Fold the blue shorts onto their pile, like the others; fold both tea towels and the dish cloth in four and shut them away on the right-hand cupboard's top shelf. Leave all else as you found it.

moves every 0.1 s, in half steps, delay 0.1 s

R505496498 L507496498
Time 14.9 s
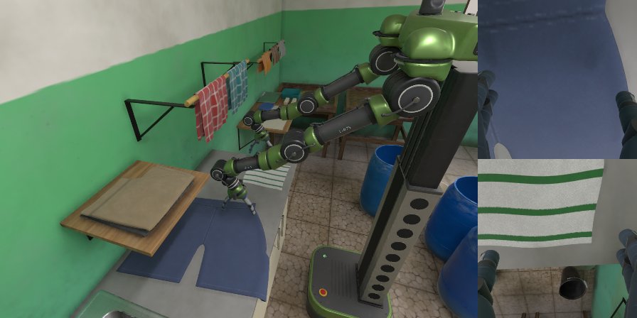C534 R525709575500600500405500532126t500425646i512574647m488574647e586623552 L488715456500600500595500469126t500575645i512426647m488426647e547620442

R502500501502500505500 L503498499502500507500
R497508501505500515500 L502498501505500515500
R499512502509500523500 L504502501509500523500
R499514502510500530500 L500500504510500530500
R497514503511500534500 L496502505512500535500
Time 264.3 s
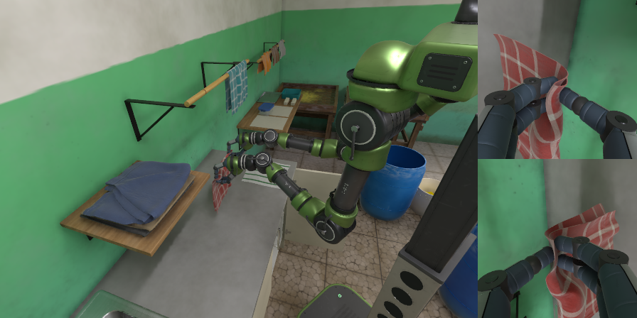C534 R480671513432572518569570482000t500489643i512505645m488505645e609638464 L467671463432571518431430517000t500509642i512493645m488494645e569659382

R479536494496492488500 L491538490496492488500
R486538492498494489500 L497540490498494489500
R499540491499494491500 L509542488497494490500
R514540490498496493500 L519538488498496493500
R531536492 L531536491
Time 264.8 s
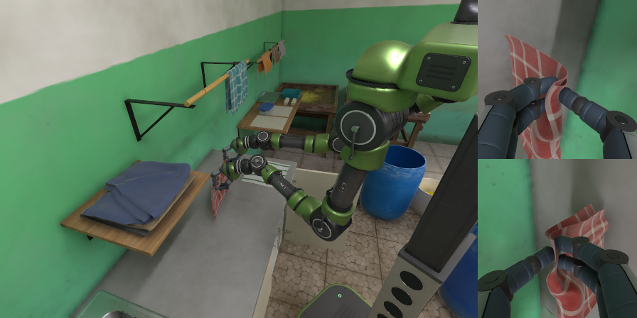C534 R475680512438578513576563485000t500489643i512505645m488505645e601630468 L465680461438578513424437515000t500509642i512493645m488494645e567659384

R541532492 L540532492
R548528491 L546530492
R549526489 L548528491
R549526489 L548528491
R549526489 L550528491
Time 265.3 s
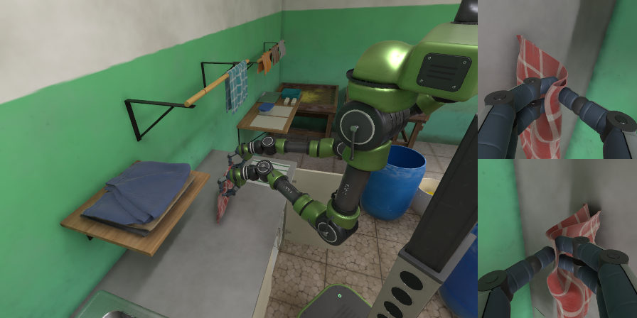C534 R481687510439579511577562485000t500489643i512505645m488505645e607636466 L472688460440579512423438515000t500509642i512493645m488494645e571660380

R551526489 L548528491
R551528489 L550528491
R550528491 L548528491
R548530491 L548530491499500502500
R548530491499500502500 L548532491
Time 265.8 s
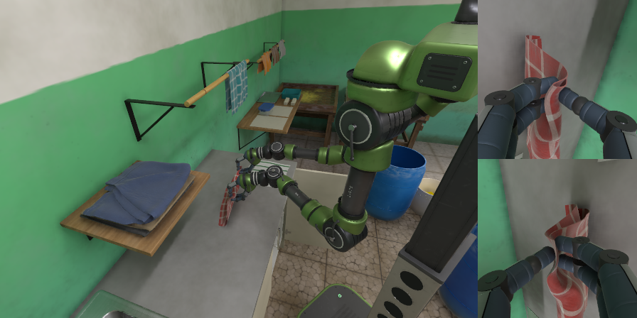C534 R492694508440579512577562485000t500489643i512505645m488505645e617644462 L482694458439579512423438515000t500509642i512493645m488494645e575660374

R548532491501500503500 L548532491
R547532490 L547532490
R547532490 L545532489501500503500
R544532491499500502500 L544534491
R544534491 L544534491
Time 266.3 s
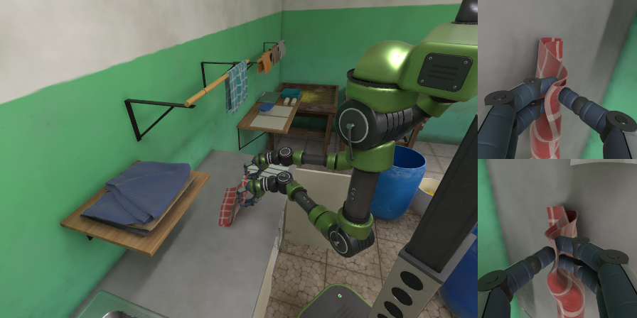C534 R502701506439578512577562485000t500489643i512505645m488505645e626650459 L492701456439578511423438515000t500509642i512493645m488494645e577659368

R544532491501500503500 L543534493
R544532491501500503500 L544534491
R543532493501500503500 L542532490499500502500
R541532492 L542532490
R541534492 L540532492501500503500
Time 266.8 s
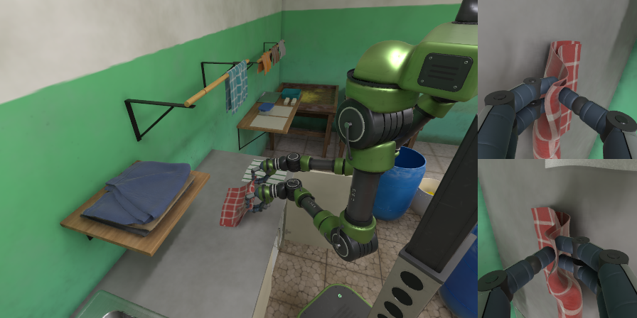C534 R511709504438577512576564486000t500489643i512505645m488505645e633653456 L501709454438577512424437514000t500509642i512493645m488494645e578659365

R540532492501500503500 L539532493
R540532492 L539532493
R538530491 L539530493499500502500
R537528493499500502500 L538530491
R537526493 L535528492
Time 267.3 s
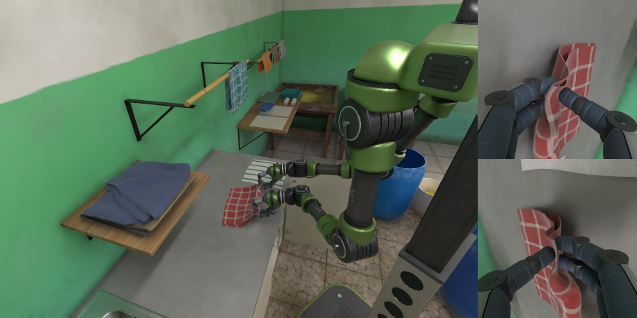C534 R520717503436576512575565486000t500489643i512505645m488505645e639656454 L510717452436576512425435514000t500509642i512493645m488494645e576659363

R537526493 L535526492501500503500
R535526492501500503500 L534524494
R533524493 L535524492
R533524493 L533524493
R531520492 L531522492500500500500
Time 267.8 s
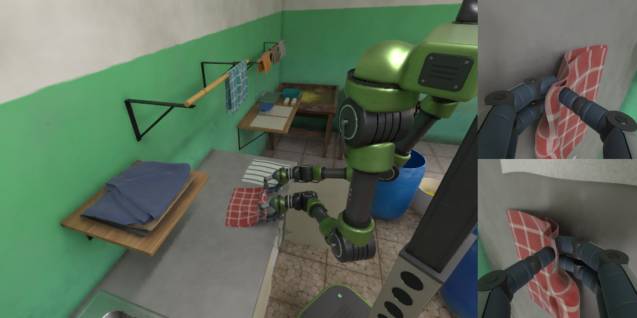C534 R527723501435575512574566486000t500489643i512505645m488505645e644657452 L518723451435575512426434514000t500509642i512493645m488494645e575659362

R530520494499500502500 L528520494
R528520494 L528518494499500502500
R526516495501500503500 L526516495
R519510496 L519510496
hold
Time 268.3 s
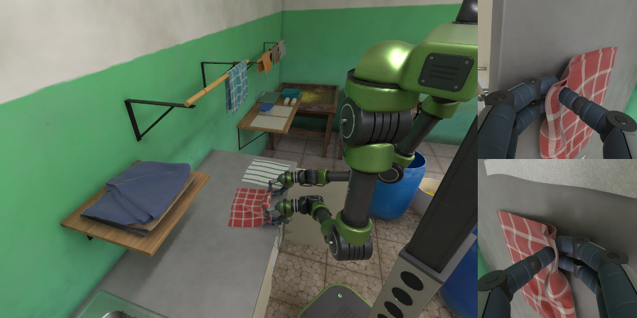C534 R533727500435575512573567486000t500489643i512505645m488505645e648658450 L523727450435575512427433514000t500509642i512493645m488494645e574659363

hold
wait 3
L503500499
R503500499 L502500501
hold
hold
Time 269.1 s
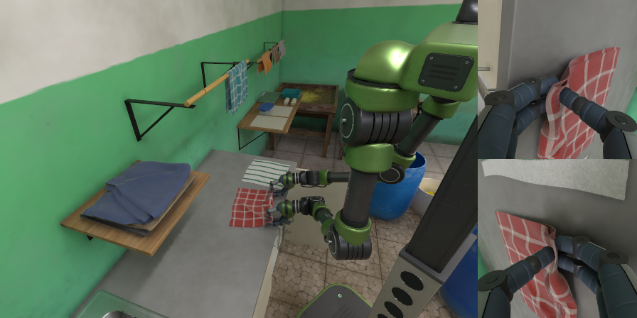C534 R535728500434574513573567486000t500489643i512505645m488505645e649658450 L525728450434575512427433514000t500509642i512493645m488494645e573659364

hold
hold
R502498501 L501500496
R503498503 L503500493
R505498504 L504500491
R507500505 L504498491
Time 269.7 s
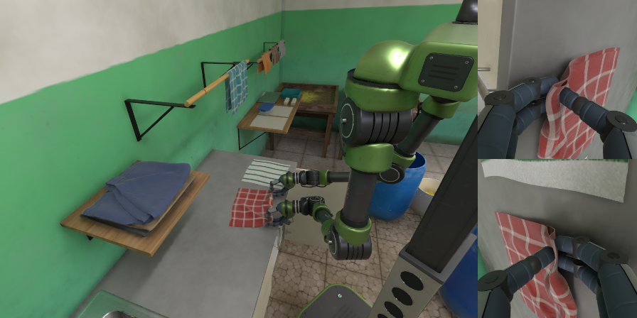C534 R535728501434574513573567486000t500489643i512505645m488505645e649658450 L525728449434575512427433514000t500509642i512493645m488494645e573659364

R507500505 L503498493
L503498493
R504498501
hold
hold
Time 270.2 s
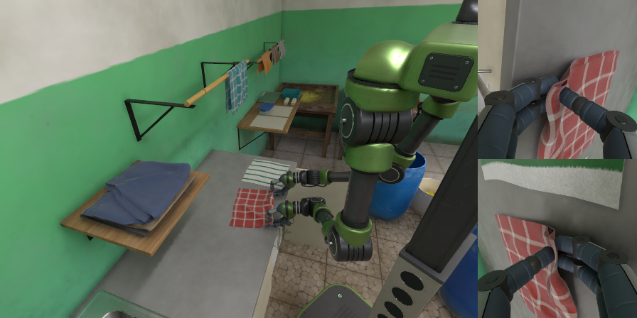C534 R536728502434574513573567486000t500489643i512505645m488505645e649658450 L525728448434575512427433514000t500509642i512493645m488494645e573659362

hold
R500498500t500510496i500491496m500490496 L500498500t500488495i500512495m500511495
R498496499t500509497i500492497m500492497 L498496499t500496499i500504498m500503498
R496494500t500505498i500496498m500496498 L496494500t500504502i500495500m500494500
R494492500t500499501i500505500m500504500 L496492500t500508503i500491501m500490501
R494490500t500491502i500513501m500513501 L494492500t500513503i500487501m500486501
R494490500t500493503i500511502m500511501 L494492500t500508502i500492501m500492501
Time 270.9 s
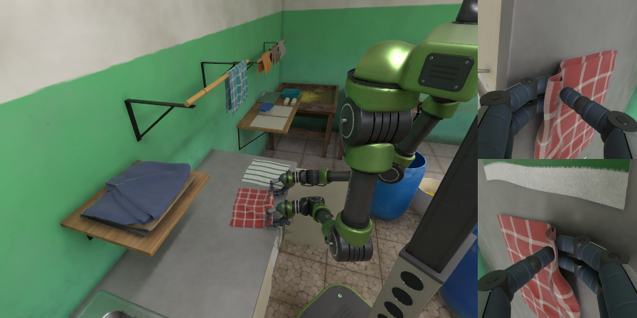C534 R535727502434574513573567486001t500489643i512507645m488507645e648658450 L524727448434575512427433514009t500514644i512488646m488488646e573659362

R494490500t500488502i500514502m500515501 L494490500t500509501i500491501m500491501
R491490501t500495501i500506501m500506501 L494490500t500504500i500496500m500496500
R491490501t500491500i500510500m500510500 L493490502t500507500i500492500m500492500
R493490502m500506500 L493492502
L496494500m500496500
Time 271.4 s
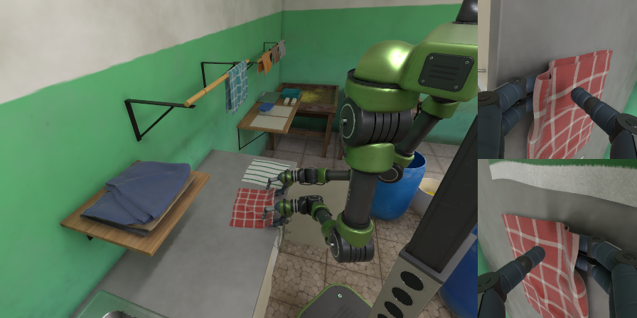C534 R533726502434574513573567486029t500476646i512523647m488523647e647658451 L523726449434575512427433514031t500525646i512477647m488476646e574659361

L501496498
R512498496 L512498496
R524498494 L524498494
R535498492 L534498494
R540496492 L540496492
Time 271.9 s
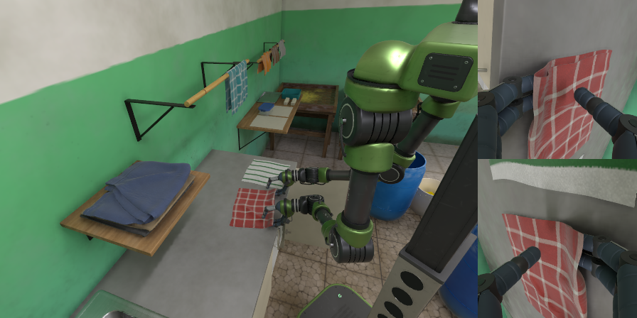C534 R534725502434574513573567486036t500473645i512527647m488526647e649658450 L524725448434575512427433514037t500527646i512473647m488474646e574658361

R542492490 L542492490
R545488489 L544488491
R544478491 L544480491
R541474492 L540474492
R528478494 L526478493
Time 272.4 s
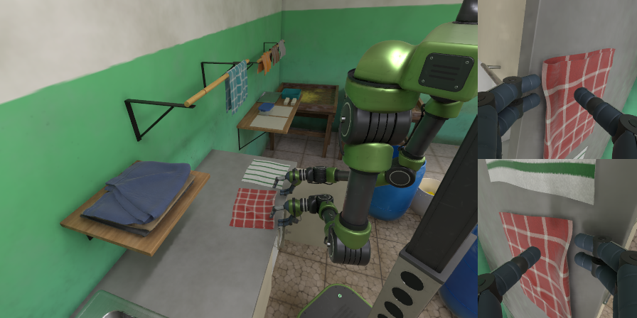C534 R543723500434574513573567486037t500473645i512527647m488526647e657659445 L533723447434574512427433514037t500527646i512473647m488474646e571658360

L514488497
hold
hold
hold
R503496503503492497500t500499500m500501500 L486496497503492497500t500501500i500499500m500499500
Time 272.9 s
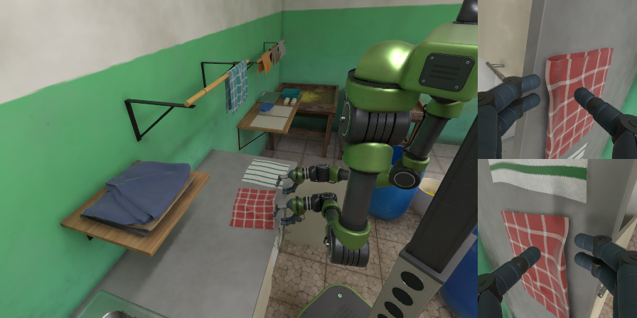C534 R546721500434574513573567486037t500473645i512527647m488526647e660660443 L536721446434575512427433514037t500527646i512473647m488474646e570658359

R507494509505484493500t500498500i500501500m500502500 L472494494507484494500t500502500i500498500m500498500
R510492512508476490500 L458492493508476490500
R510494512508474490500t500498500i500502500m500503500 L453494495507474488500t500502500i500498500m500497500
R513494511509472488500t500498500i500502500m500502500 L448492497507472488500t500502500m500498500
R514494508509472488500t500498500i500503500m500502500 L445492498509470488500t500502500i500498500m500498500
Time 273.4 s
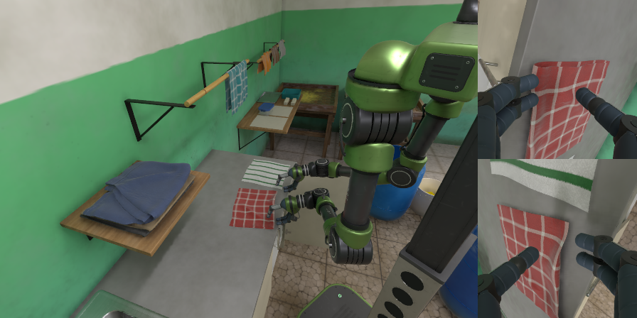C534 R547720502436577508577564498040t500471645i512528647m488528647e659660444 L530720445437578507422437503040t500529646i512472647m488472647e572658360

R515490506509470486500t500498500 L442490501509470488500
R516490504511470487500t500497500i500503500m500502500 L439490503509468486500t500502500i500497500m500498500
R515490499511468487500t500498500i500502500m500502500 L438490506508468486500t500502500i500498500m500498500
R516492497511468487500t500497500i500502500m500503500 L436490512509466486500t500503500i500497500m500497500
R514490492509466486500i500502500 L436492516509466486500
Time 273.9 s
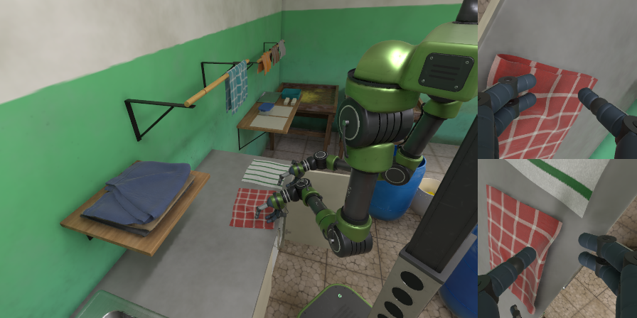C534 R551718503444583500581555522046t500468645i512531647m488531647e656659448 L515718446446584498418447478046t500532646i512469647m488469647e575659367

R515490489510466485500t500497500i500503500m500503500 L435492520509466486500t500503500i500497500m500497500
R513490483512466485500t500498500i500502500 L437490525510464485500i500498500
R510490480512466485500t500498500i500503500m500503500 L437490530510464485500t500503500i500497500m500497500
R505490474512464485500 L440488533510464485500i500498500
R501490470512464485500t500497500i500503500m500503500 L443490536510464485500t500503500i500497500m500497500
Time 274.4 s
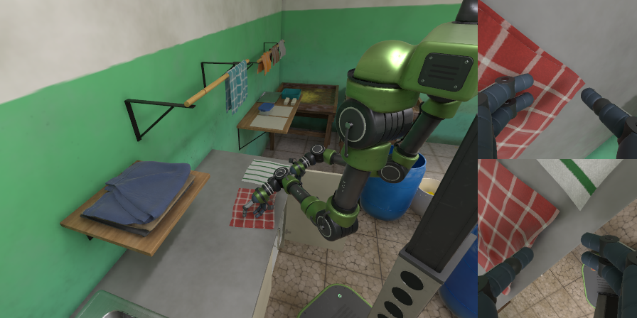C534 R553717500454589495577543547052t500465645i512534647m488534647e653659451 L501717451458590492422459453053t500536646i512466647m488466646e571659383

R496490466512464485500t500498500 L448488540510464485500i500498500
R490490464512464485500t500497500i500503500m500503500 L453490544510464485500t500502500i500497500m500497500
R486490463512464485500 L459490546511464483500i500498500
R483490459510464485500t500497500i500503500m500503500 L465490547511464483500t500503500i500497500m500497500
R477490459510464485500m500502500 L470488546510464485500t500502500i500498500
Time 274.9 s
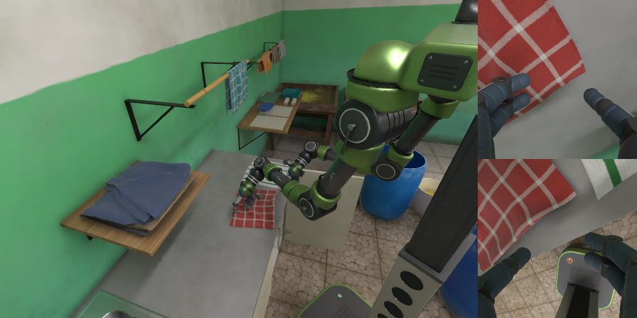C534 R552715493466594492565529570059t500461645i512537647m488537647e648658453 L491715461472595489434473430059t500538646i512463646m488463646e560655402

R473490458512466485500t500497500i500503500m500503500 L476488546508464484500t500503500i500497500m500497500
R466490459512466485500t500498500i500502500m500502500 L481488544508466484500i500498500m500498500
R464490461512466485500t500498500i500502500m500502500 L486490544510466485500t500503500i500498500m500498500
R460490464509468486500m500502500 L491490541510466485500t500502500i500498500m500498500
R457490467509468486500t500498500i500502500m500502500 L494490538510468485500t500502500i500498500m500498500
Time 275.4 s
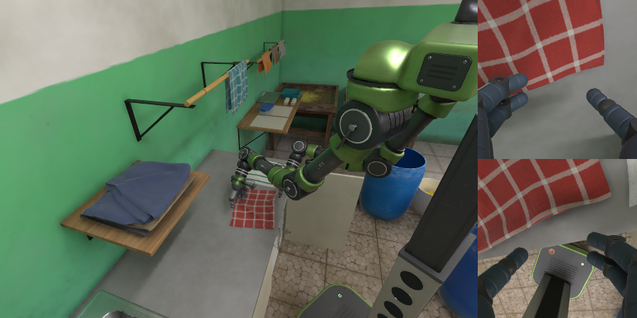C534 R545713484479598494547516587065t500458645i512540647m488540647e639655456 L486714471486599490453485413065t500542646i512460646m488460646e548646418

R456492468509470488500i500502500m500502500 L497490535509470486500i500498500m500498500
R455492472511470489500t500498500i500503500m500502500 L501490530508470486500t500502500i500498500m500498500
R456492475511472489500t500498500i500502500m500502500 L505490527508470486500i500498500m500498500
R457490479511472489500t500498500i500502500m500502500 L506490524507472488500t500502500i500498500m500498500
R458490482508474490500 L507492522509474488500i500498500
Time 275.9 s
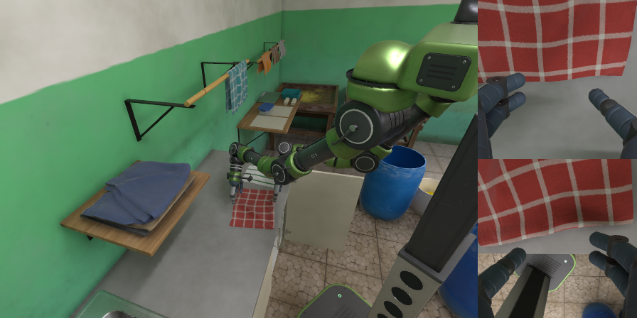C534 R536712479488599497529506596069t500456645i512543647m488542647e625649459 L485712478498600494471494404069t500544646i512458646m488458646e539636428

R461492483508476490500 L506492517508476490500
R475494488m500501500 L507494511505484493500
hold
R501496498500498500500 L504496500501498498500
hold
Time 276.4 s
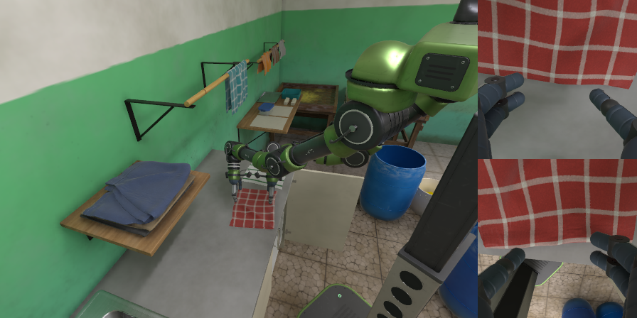C534 R529711476495600501515500599071t500455645i512544647m488544647e614643460 L486711482505600499486500401072t500545646i512456646m488456646e534631432

hold
hold
hold
R502500501
L505498498
hold
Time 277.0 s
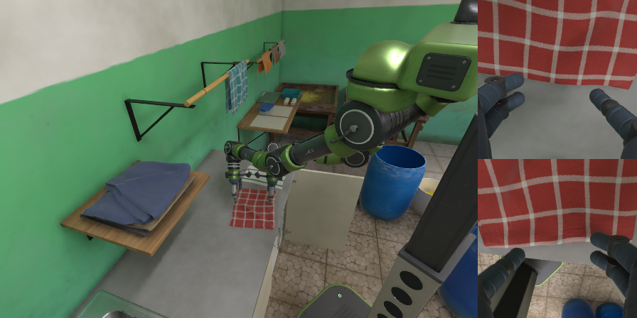C534 R529711476495600501514500599071t500455645i512544647m488544647e614643460 L486711482505600499486500401072t500545646i512456646m488456646e534630432

hold
hold
L503496497
hold
R503504499 L503502497
R503516499e495514502 L503516499e496512505
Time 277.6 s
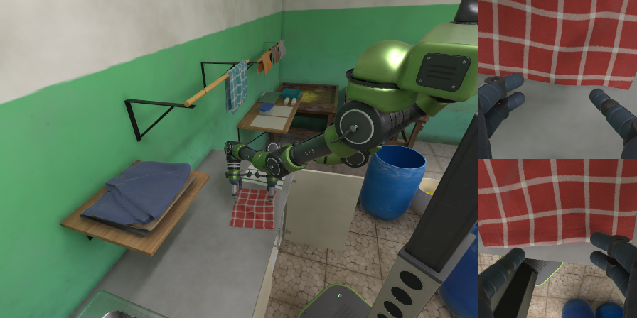C534 R529711476495600501514500599071t500455645i512544647m488544647e614643460 L486711482505600499486500401072t500545646i512456646m488456646e534631432

R503534499e495534502 L503534499e496530505
R504550500e495548502 L503550499e496544505
R502558501e494548504 L503556499e495544507
R502558501e494548504 L503554499e495542507
R503546499e497548503 L503544499e499548504
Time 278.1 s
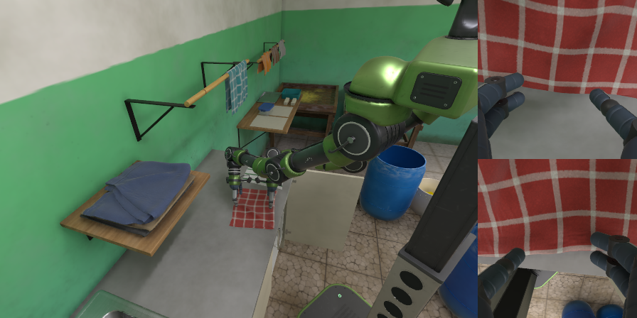C534 R529719476495600501514500599071t500455645i512544647m488544647e614650460 L486719482505600499486500401072t500545646i512456646m488456646e534638432

R503526499e497538501 L503526499e499538502
hold
L505500498
hold
R504500500
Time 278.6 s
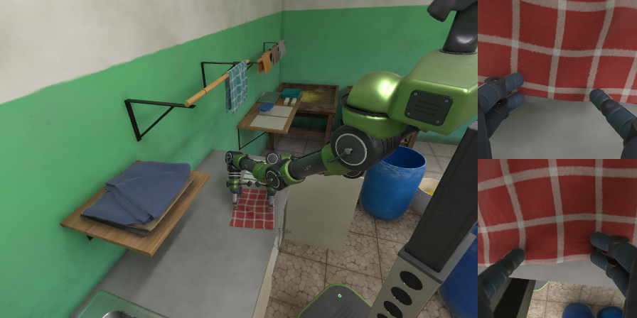C534 R529725476495600501514500599071t500455645i512544647m488544647e614657460 L486726482505600499486500401072t500545646i512456646m488456646e534646432

hold
L503498499
R504506500 L503504499
R506516502 L504514500
R506522502 L506520500
R504522501 L506520502
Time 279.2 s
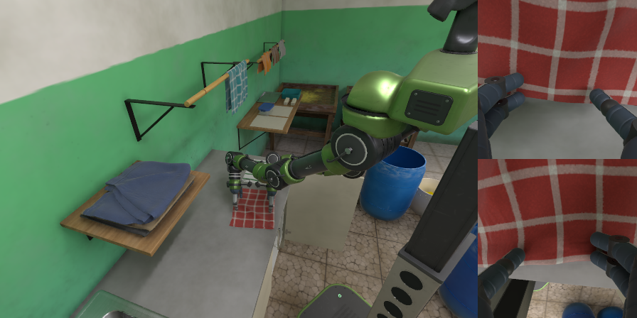C534 R529727476495600501514500599071t500455645i512544647m488544647e614657461 L486727482505600499486500401072t500545646i512456646m488456646e534645432

R503518499 L504516500
R503512499 L503510499
R505510498
L501506496m500498501
R503508499498500499500
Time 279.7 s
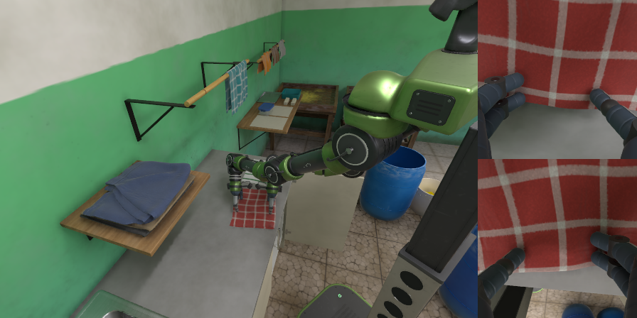C534 R529730476495600502514499599072t500455645i512544647m488545646e613657461 L487730483505600500486500401072t500545646i512456646m488457646e533642435

R502508501m500499501
Rt500499500 Lm500497501
Ri500501500 L504506495
hold
Rt500502500i500499500m500497501 Lt500499499i500502500m500499501
Rt500506500i500496500m500495501 Lt500495500i500504500m500504501
Rt500513499i500490499m500490500 Lt500488499i500509500m500510500
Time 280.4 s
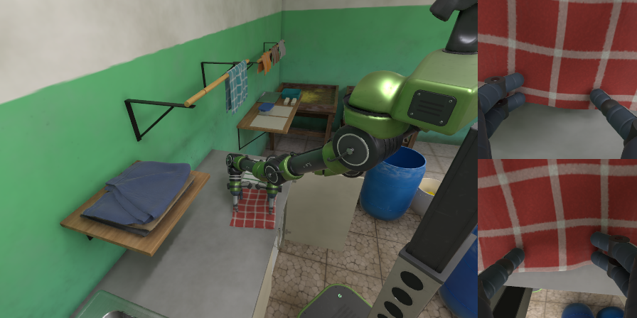C534 R529730476495600502515499599072t500455645i512544647m488545646e613656461 L487730483505600500486501401072t500545646i512456646m488457646e533642435

Rt500519497i500485498m500484499 Lt500483498i500513499m500514499
Rt500514498i500488499m500486499 Lt500488498
Rt500509499i500491500m500487500 Lt500492499i500509499m500511500
Ri500495500 Lm500508501
Rt500500501i500498500m500495501 Lt500499501i500502500m500504501
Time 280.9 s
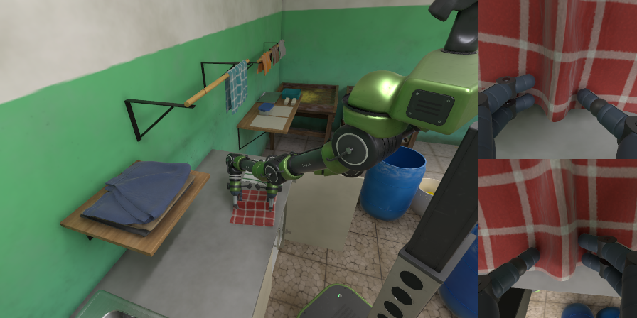C534 R529730477495600502514499599041t500473643i512529645m488533645e613656461 L486730484505600500486501401044t500530644i512469646m488468645e533642435

Rt500494502i500504501m500502502 Lt500505502i500497501m500498502
Rt500489502i500509501m500507502 Lt500509501i500492501m500492501
Rt500489501i500510501m500508502 Lt500510501i500492501m500491501
Rt500491501i500509501m500509502 Lt500509501i500493501m500490502
R504506500t500493500i500508501m500509502 Lt500507501i500494501m500491502
